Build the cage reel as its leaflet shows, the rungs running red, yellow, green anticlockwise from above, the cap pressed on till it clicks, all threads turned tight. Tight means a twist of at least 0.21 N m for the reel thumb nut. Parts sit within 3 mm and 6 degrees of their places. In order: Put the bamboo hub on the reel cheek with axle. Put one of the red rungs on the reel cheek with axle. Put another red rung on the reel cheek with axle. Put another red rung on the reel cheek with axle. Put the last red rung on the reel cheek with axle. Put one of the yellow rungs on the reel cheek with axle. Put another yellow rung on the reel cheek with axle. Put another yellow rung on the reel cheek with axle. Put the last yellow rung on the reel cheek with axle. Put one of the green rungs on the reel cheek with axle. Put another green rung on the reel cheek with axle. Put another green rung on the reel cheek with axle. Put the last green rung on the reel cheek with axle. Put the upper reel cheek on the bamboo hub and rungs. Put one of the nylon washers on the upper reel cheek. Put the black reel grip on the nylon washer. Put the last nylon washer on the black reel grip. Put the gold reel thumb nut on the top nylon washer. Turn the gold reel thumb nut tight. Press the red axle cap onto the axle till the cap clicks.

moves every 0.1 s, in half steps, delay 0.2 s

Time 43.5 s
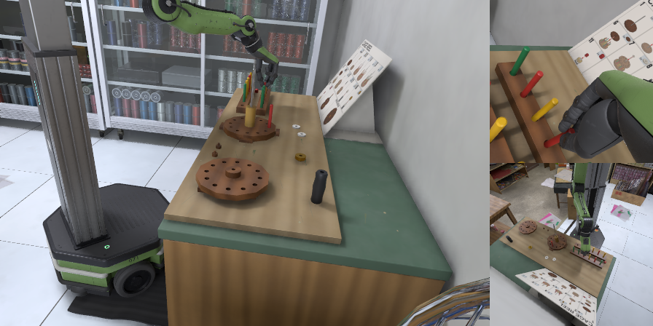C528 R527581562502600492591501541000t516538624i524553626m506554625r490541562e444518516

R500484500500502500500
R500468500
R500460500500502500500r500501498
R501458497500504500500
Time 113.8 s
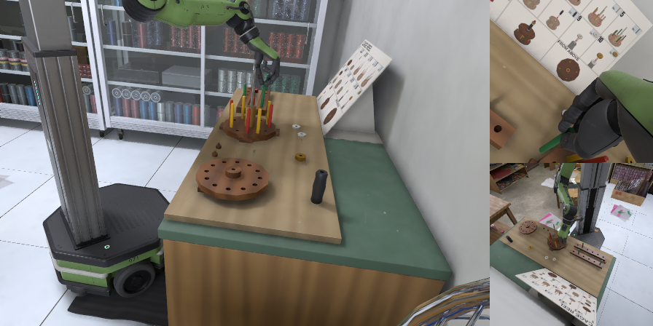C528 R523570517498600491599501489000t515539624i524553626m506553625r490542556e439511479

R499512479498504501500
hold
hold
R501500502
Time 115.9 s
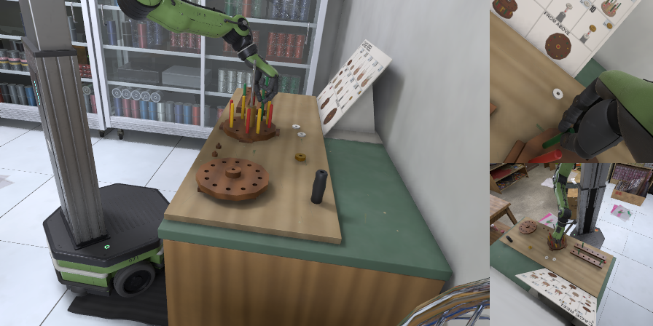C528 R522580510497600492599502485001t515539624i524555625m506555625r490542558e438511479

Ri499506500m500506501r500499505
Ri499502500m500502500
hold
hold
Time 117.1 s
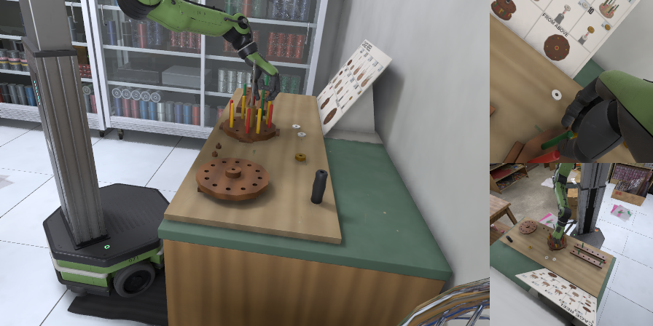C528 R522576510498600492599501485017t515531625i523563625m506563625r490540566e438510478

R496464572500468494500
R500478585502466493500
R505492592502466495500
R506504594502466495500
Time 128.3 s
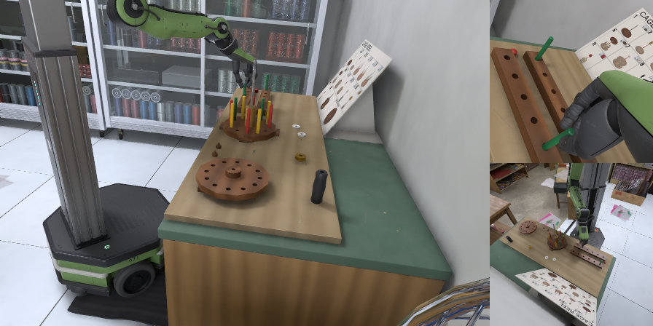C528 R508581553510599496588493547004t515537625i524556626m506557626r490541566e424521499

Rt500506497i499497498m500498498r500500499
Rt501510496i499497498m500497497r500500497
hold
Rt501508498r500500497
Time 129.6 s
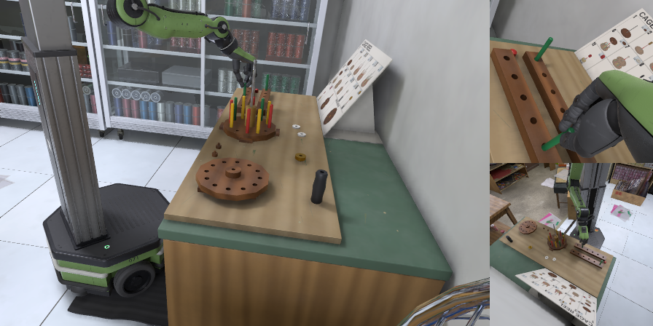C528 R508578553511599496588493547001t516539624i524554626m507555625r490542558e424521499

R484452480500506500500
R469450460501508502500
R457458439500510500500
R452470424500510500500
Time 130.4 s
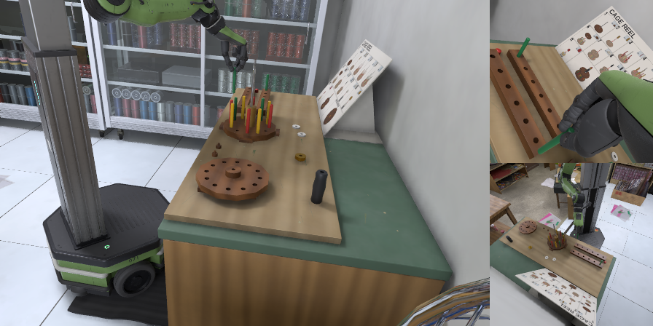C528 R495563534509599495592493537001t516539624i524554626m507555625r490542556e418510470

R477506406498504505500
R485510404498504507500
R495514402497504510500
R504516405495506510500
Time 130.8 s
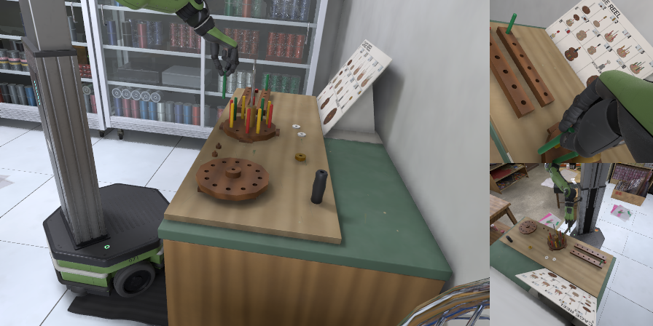C528 R489563513506600494594496534001t516539624i524554626m507555625r490542556e423489449

R520518406494506508500
R532518412496504506500
R551518433499498498500
R562520454501494491500
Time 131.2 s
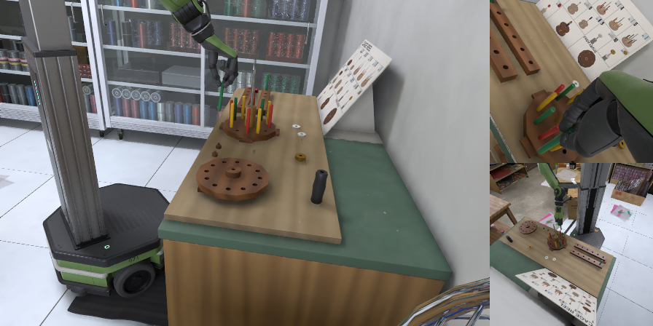C528 R491567493500600491595503531001t516539624i524554626m507555625r490542556e436471441

R548526479502494489500
R525532498503496490500
R511522507
R504508505501500497500
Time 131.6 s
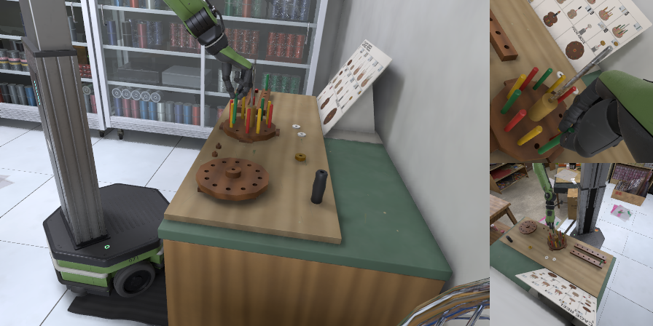C528 R501572484505600493594498534001t516539624i524554626m507555625r490542556e434477443

hold
hold
R503506503499500498500
R502512506
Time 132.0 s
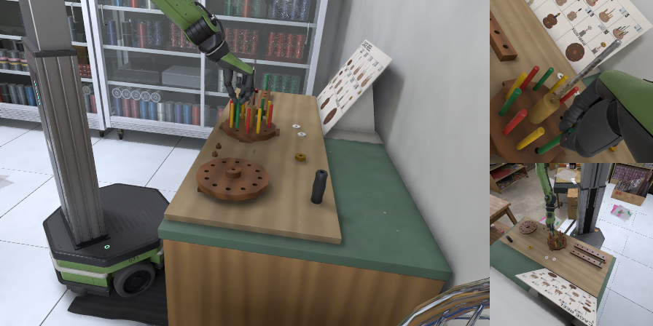C528 R502574485507600493594496534001t516539624i524554626m507555625r490542556e433479444

R501516504501502497500
R499518503
R500520500
R501520496499500498500
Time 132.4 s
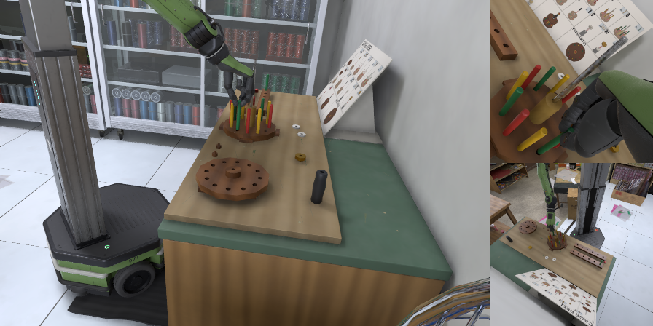C528 R503577486509599494594494534001t516539624i524554626m507555625r490542556e430484446

R501512496
hold
hold
hold
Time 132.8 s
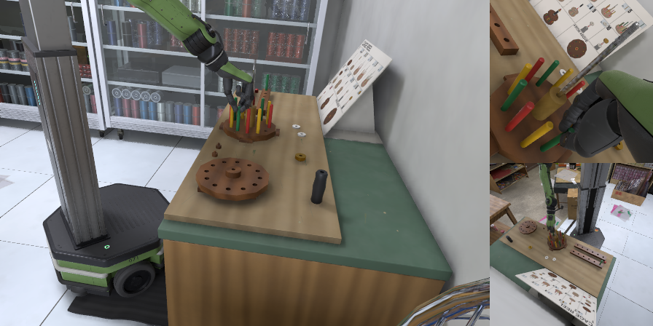C528 R503580485509599494594493534001t516539624i524554626m507555625r490542556e429486447

hold
Rt500503499i499498499m500498499
Rt500499500i500499500m500499500
Rt500498500i500502500m500502500
Rt500498500i500503500m500503500
Rt500497500i500504500m500505500
Rt500494500i500508500m500506500r500499502
Rt500495500i500506500r500499505
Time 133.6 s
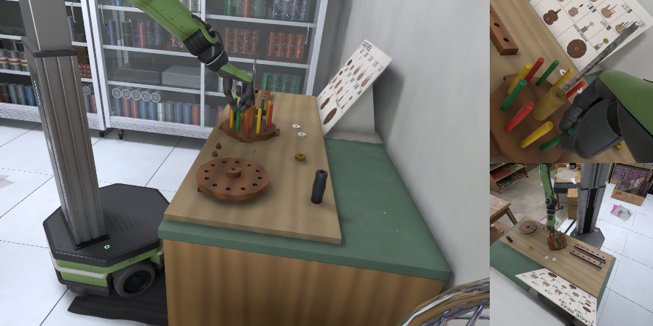C528 R503580485509599494594493534004t515537624i524556626m507557625r490542556e429486447

Rr500499505
Rr500499506
Rr500499505
Rr500499504
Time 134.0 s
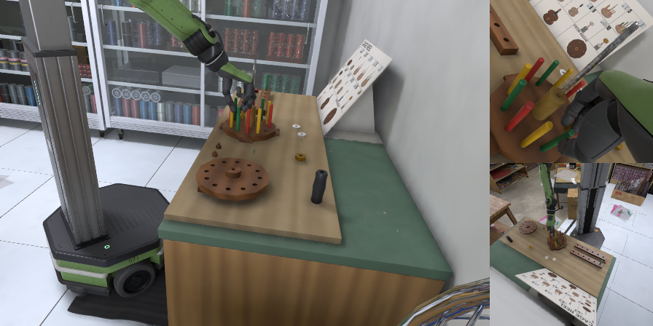C528 R503580485509599494594493534016t515531624i524563626m507563625r490541561e429486447

hold
Rr500500501
Rr500500501
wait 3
R498498501
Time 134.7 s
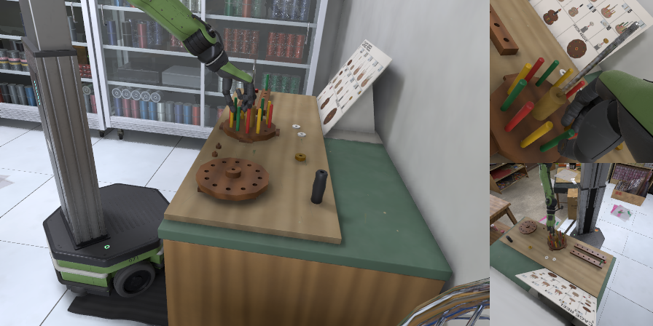C528 R503580485509599494594493534016t515531624i524563626m507563625r490540566e429486447

hold
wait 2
R500484500501500502500
R498466505
R483452525500498506500
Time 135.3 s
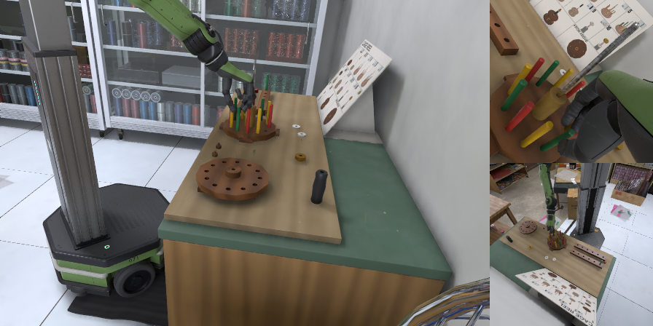C528 R502579485509599494594494533016t515531624i524563626m507563625r490540566e430485446

R468450547500500506500
R465458574501502502500
R472470595503502497500
R489482606506504494500
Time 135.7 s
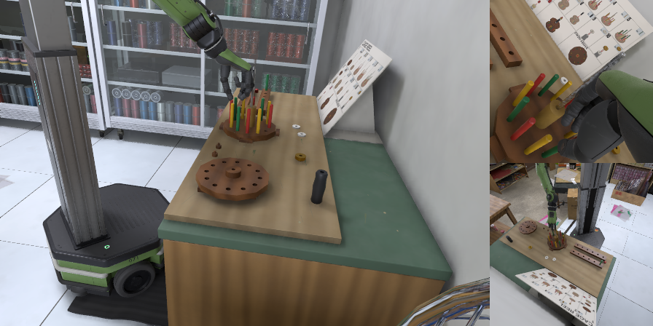C528 R499570492505600494594497534016t515531624i524563626m507563625r490540566e432479443

R506490606506506494500
R519496608507508495500
R530498608506506498500
R536500606506504500500
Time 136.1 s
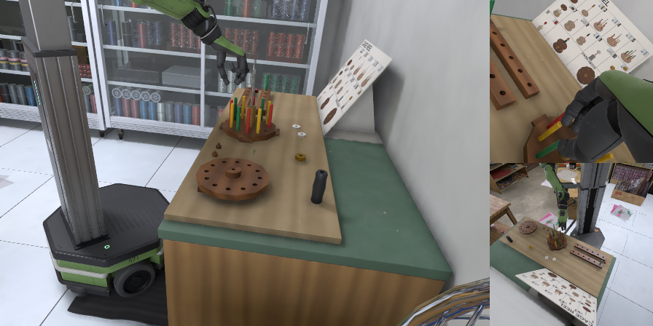C528 R498566514510599497595491530016t515531624i524563626m507563625r490540566e423500458

R539500603506502500500
R543502602507498502500
R544502601509496501500
R546502600511496500500
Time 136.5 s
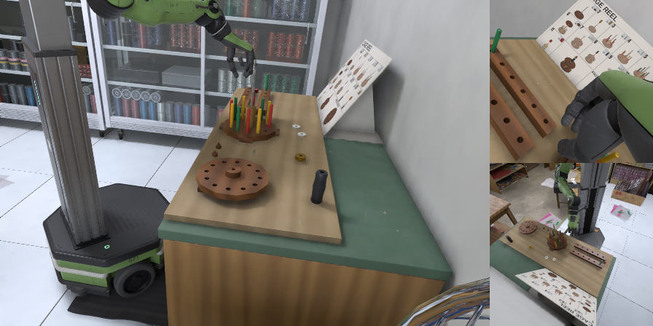C528 R506566537510599502596490527016t515531624i524563626m507563625r490540566e424516482

R546504600511496500500
R546504600510494499500
R546506598510494499500
R546508598510494499500
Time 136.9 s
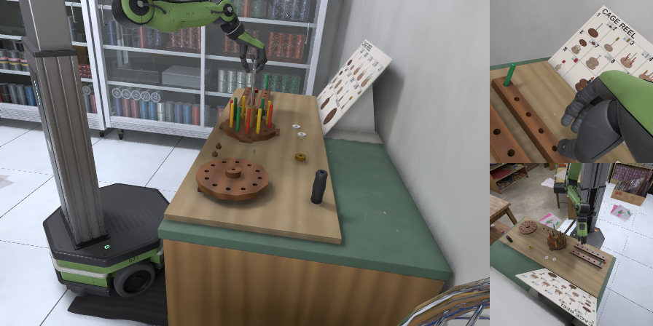C528 R516567559509599509595489529016t515531624i524563626m507563625r490540566e432521504

R544510599510494499500
R542514595510494499500
R538520588510496499500
R528528566510496499500
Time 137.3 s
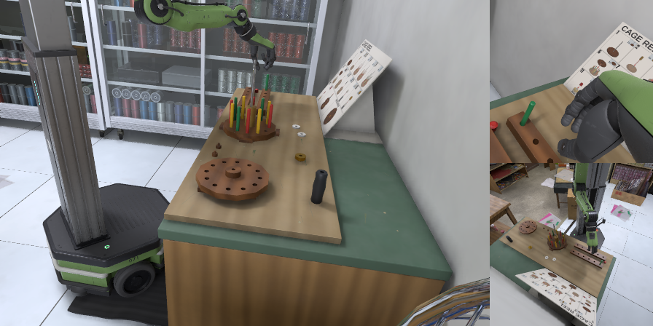C528 R527569580509598516593486533016t515531624i524563626m507563625r490540566e441519523

R517530541508498497500
R506520517
hold
hold
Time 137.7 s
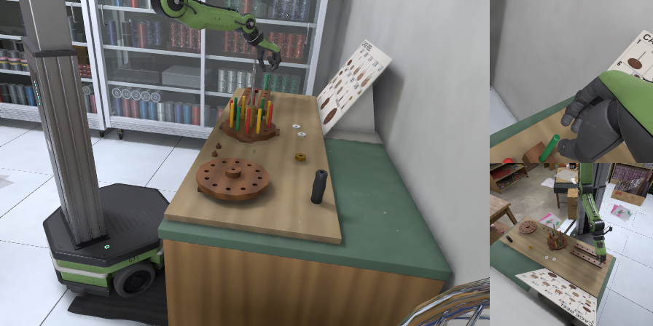C528 R532575593510597522592483534016t515531624i524563626m507563625r490540566e447515532

hold
hold
hold
R502500499
R502502499
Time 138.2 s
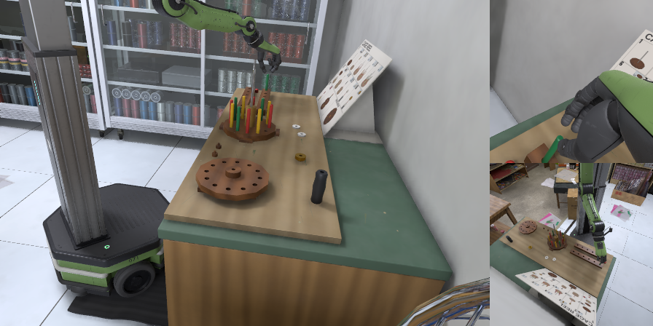C528 R532575593510597522592482534016t515531624i524563626m507563625r490540566e447515532

hold
hold
hold
R499512503
R496524506500498500500
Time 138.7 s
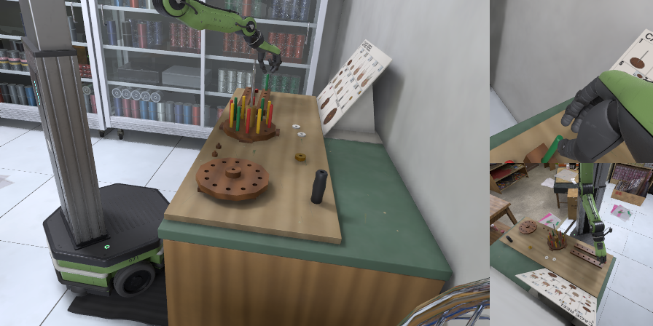C528 R532575593510597522592482534016t515531624i524563626m507563625r490540566e447515532

R496526506
R498520505
hold
R498504501
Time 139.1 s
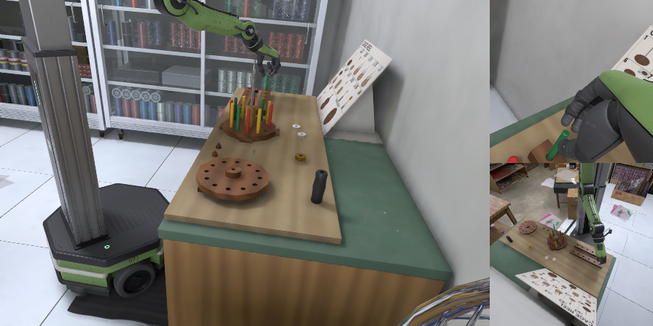C528 R532580594510597522592483535016t515531624i524563626m507563625r490540566e448514534

hold
Rt500504500i500494500m500495500
hold
Rt500504500i500494500m500494500
Rt499504500i500494500m500494500
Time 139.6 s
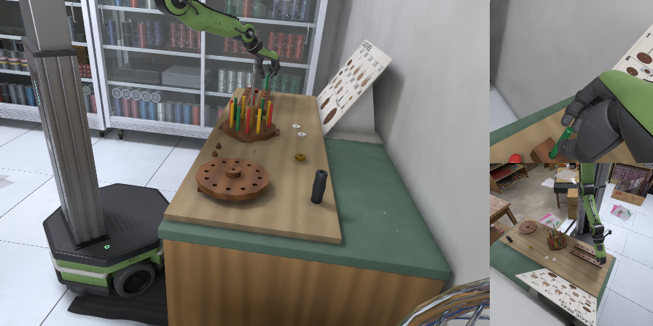C528 R532581594510597522592482535012t515533624i524560626m507561626r490540566e448514534

Rt499504500i500494500m500494500
Rt500504500i499494499m500494499
Rt500503499i499498499m499498499
Rt501508497i499497498m499498498r500500498
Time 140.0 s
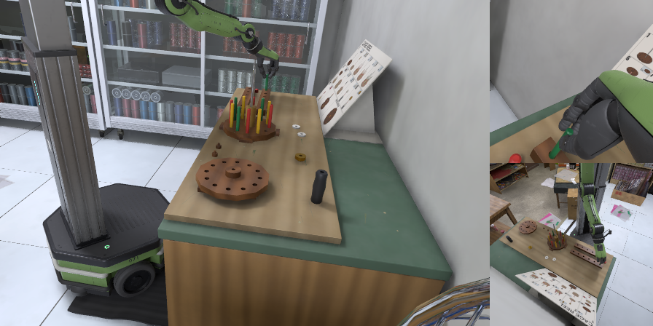C528 R532581594510597523592482535003t515536625i524554626m507554626r490540566e448514534

Rt501510496m499497497r500500497
Rt501509497i499496498m500496498
Rt500506498i499496499r500500497
Rr500500497
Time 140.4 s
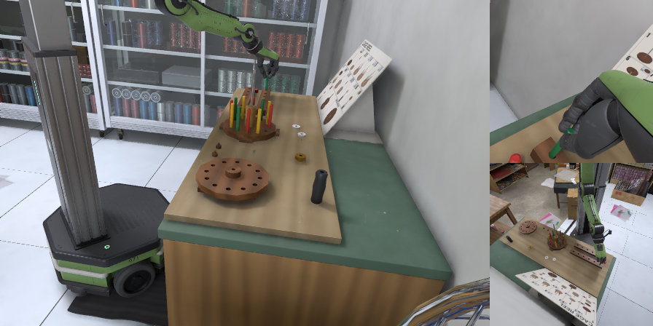C528 R532581594510597522592483535000t515538624i524553625m506554625r490540564e448514534

Rt500506498m500495498
Rt500507498r500500497
hold
R501490502r500501497
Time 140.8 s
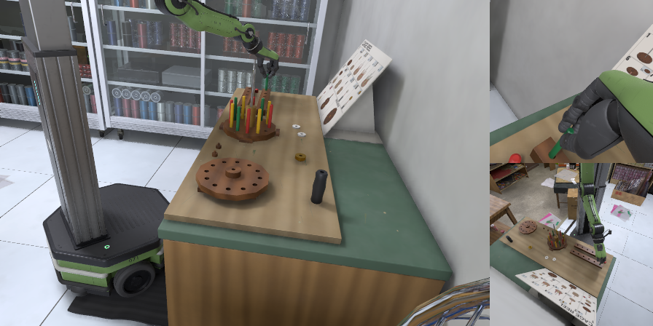C528 R532581594510597522592483535000t515538624i524552625m506554625r490540560e448514534

R501476502t500508498
R498464501r500501498
R498460501r500501499
R497456486501504502500
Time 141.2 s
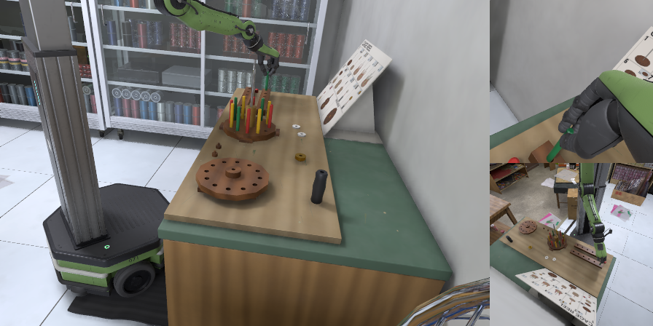C528 R532576594510597522592482535000t515538624i524553625m506554625r490541557e447515533

R494450460499508503500
R495458432499512503500r500501499
R497476408498516501500
R500492394498520501500
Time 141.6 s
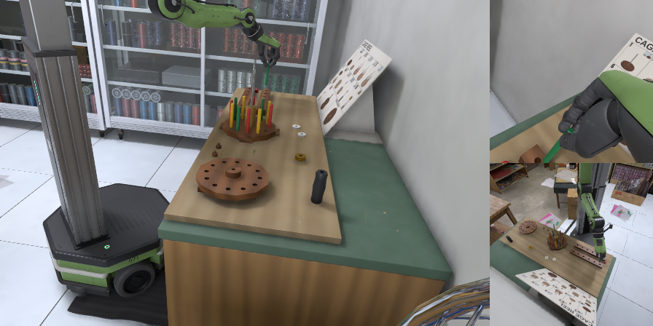C528 R531567586510597521594484530000t515538624i524553626m506554625r490542557e443518525

R505498390498520501500
R508500391498522501500
R511498392496522501500
R512496392496522499500
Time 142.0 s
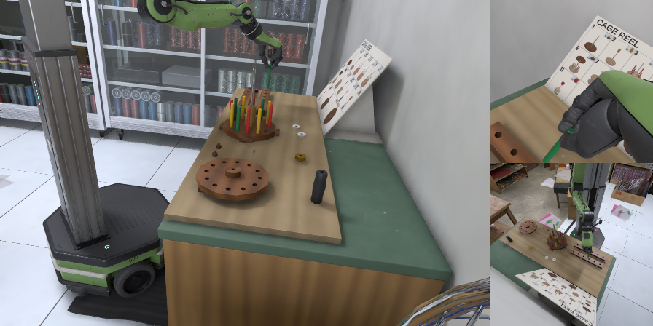C528 R531566563513597519598484515000t515538624i524553626m506554625r490543556e441519508

R514494391496520499500
R514494391496520499500
R514492391495520498500
R512492390497518497500
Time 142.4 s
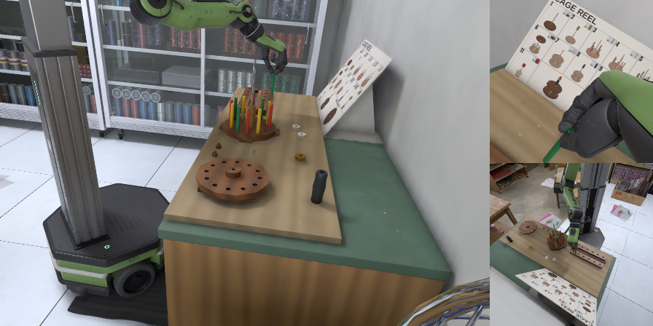C528 R534565540515598514599485500000t515538624i524553626m506554625r490543556e441515490

R510492390497518497500
R508494391496514495500
R505494390496512495500
R499498390496508495500
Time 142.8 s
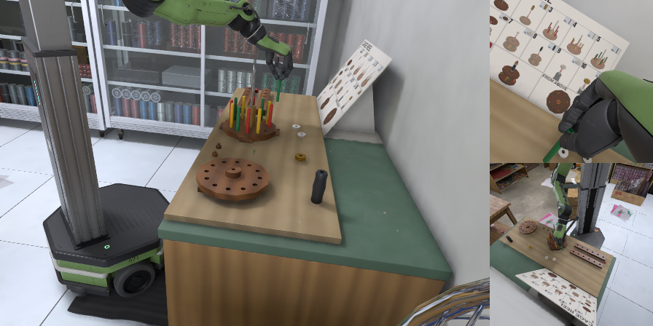C528 R535563519519598510598482489000t515538624i524553626m506554625r490543556e442509477

R492504393497502497500
R476518402496498501500
R459534421498494507500
R453544451499492509500
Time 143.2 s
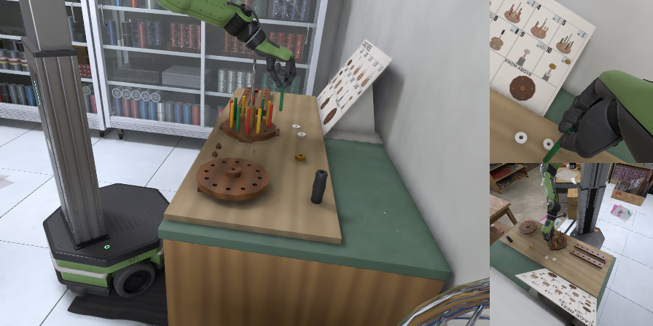C528 R533565493521598507597480487000t515538624i524553626m506554625r490543556e441493457

R461544480498494507500
R474532499499496504500
R489514504
R496504501t499508498
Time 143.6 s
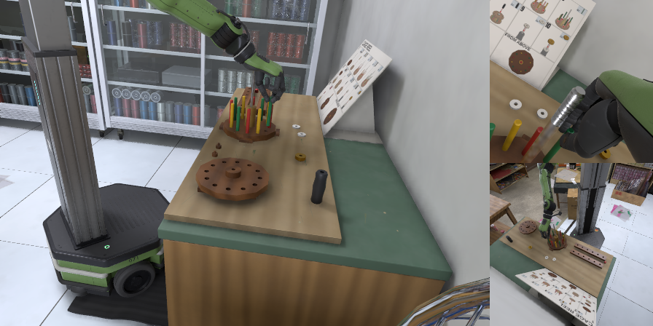C528 R525573487516598507598485491000t515538624i524553626m506554625r490543556e437492454

hold
hold
hold
hold
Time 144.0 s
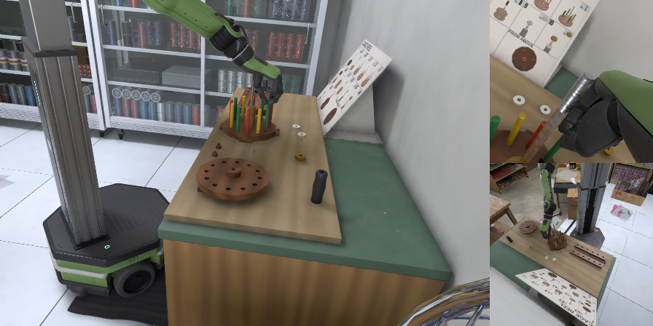C528 R524574487516598507598485491000t515538625i524553626m506554626r490543556e437492454

R499498503
hold
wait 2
R501506502
R499514504
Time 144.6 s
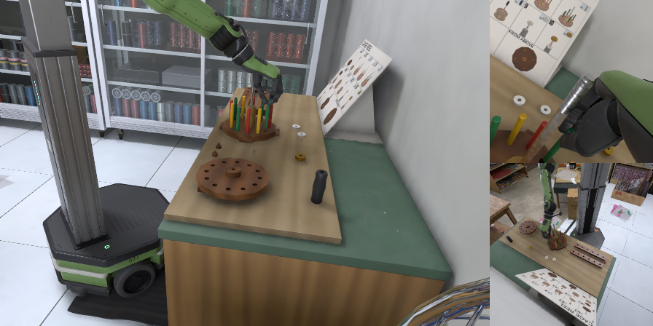C528 R524573487516599507598485491000t515538625i524553626m506554626r490543556e437492454

R499518504
R500518500500500500500
R501520497
R501518496
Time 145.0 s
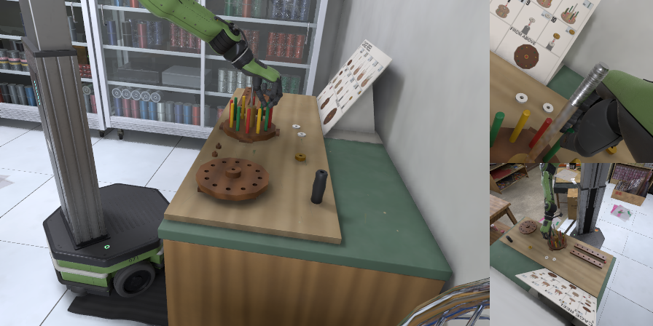C528 R524577488515599507599485491000t515538625i524553626m506554626r490543556e436495457

R499512498
hold
hold
hold
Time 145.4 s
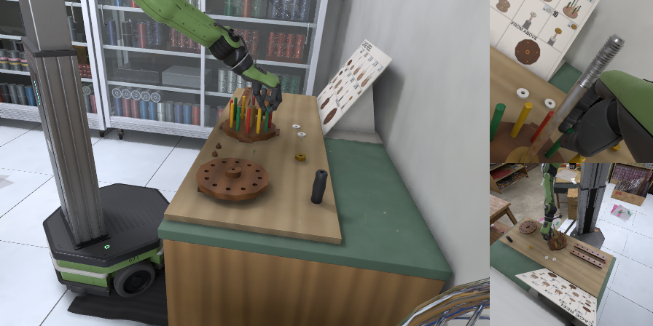C528 R524580487515599507599485492000t515538625i524553626m506554626r490543556e436497459

R500500500500500500500t499504499i499498500m500497499
Rt500501500i500499500m500499500
Rt500498500i500501500m500502500
Rt500497500i500503500m500503500
Rt500496500i500505500m500504500
Rt500493500i500511500m500508500r500499502
Rt500496499i500508499m500506499r500499505
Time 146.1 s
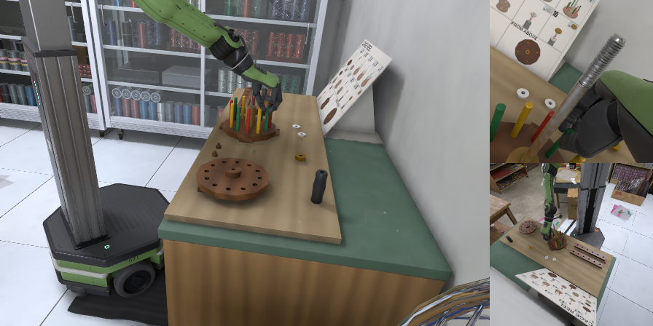C528 R524580487515599507599485492005t515536625i524555626m506557626r490543556e436497459

Ri499504499r500499505
Rr500499506
Rr500499505
Rr500499504
